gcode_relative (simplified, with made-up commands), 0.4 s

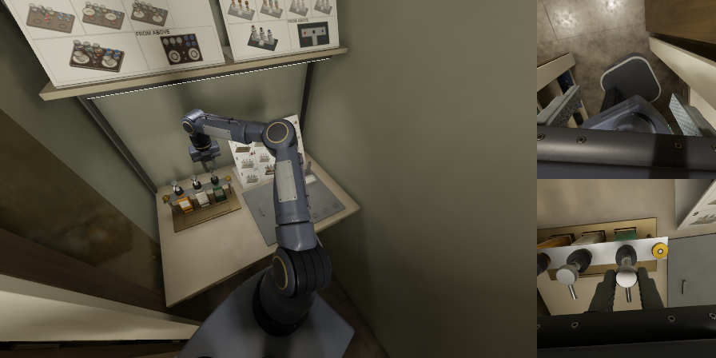R 592 -273 227, -1 0 -100, -37 -93 0, 26. L 170 385 390, 0 0 -100, 82 -57 0, 110. Base. Head -45 48. Camera 27 -56 779, 47 -47 -75, -71 -70 0

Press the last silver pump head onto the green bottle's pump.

T1 G91 G1 X-0.7 Y0.0 Z-11.5 A0.0 B0.0 C0.0 S0.7
